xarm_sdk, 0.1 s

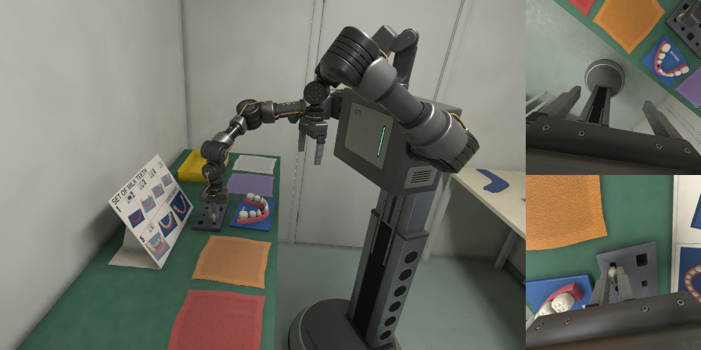R 593 -287 867, 1 0 -100, 92 -39 1, 14. L 313 -47 1213, 0 0 -100, 0 -100 0, 110. Base. Camera 804 818 1588, -32 -85 -43, -94 33 6
right.set_servo_cartesian([593.0, -286.8, 866.9, 179.6, -0.1, 67.3])
right.set_gripper_position(111)
left.set_servo_cartesian([313.4, -47.0, 1212.5, -180.0, 0.0, 0.0])
left.set_gripper_position(850)
base.move(0.0, 0.0, 0.0)

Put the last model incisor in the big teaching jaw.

right.set_servo_cartesian([593.2, -287.0, 886.7, 179.7, -0.1, 67.3])
right.set_gripper_position(3)
left.set_servo_cartesian([313.2, -46.8, 1212.6, -180.0, 0.0, 0.0])
